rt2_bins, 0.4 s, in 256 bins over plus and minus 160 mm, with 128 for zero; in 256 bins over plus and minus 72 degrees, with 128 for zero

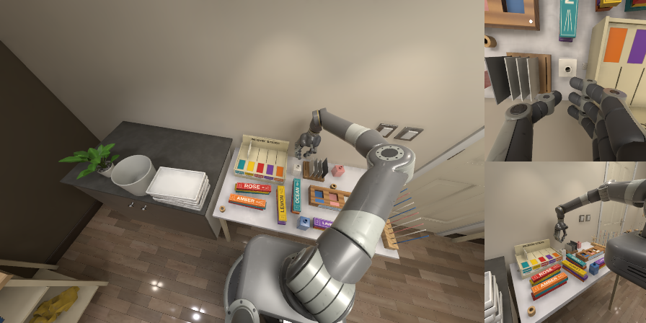R 741 -53 166, 0 2 -100, -1 100 2, 12, tips 0 -18 176, 30 16 178, 0 16 178, -30 16 178. Base. Camera 13 173 950, 59 14 -79, 22 -97 0

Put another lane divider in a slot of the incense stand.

0 127 70 120 126 128 128 236 128 128 128 128 128 128 128 128 128 128 128 128 128 128 128
